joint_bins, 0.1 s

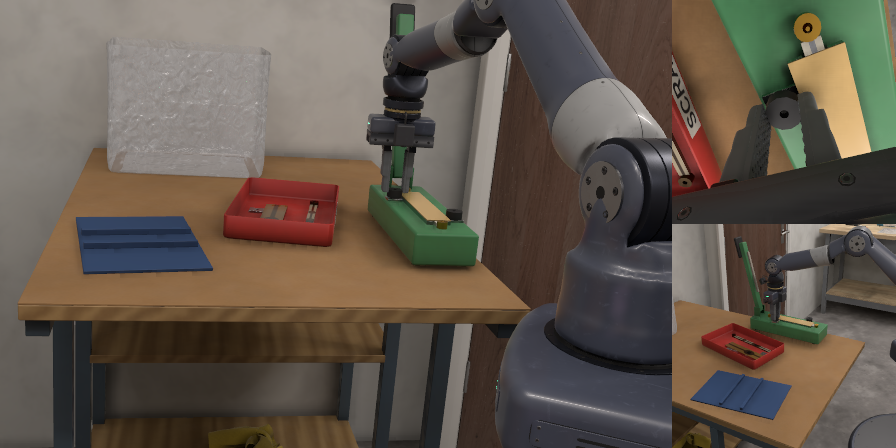R joints 50 62 43 0 75 -166, 457 -482 84, 0 0 -100, -90 -43 0, 24. Torso joints 471. Base. Camera 93 932 402, 30 -92 -26, -94 -33 8

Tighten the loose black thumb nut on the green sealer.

128 128 128 128 128 172 0 128 128 128 128
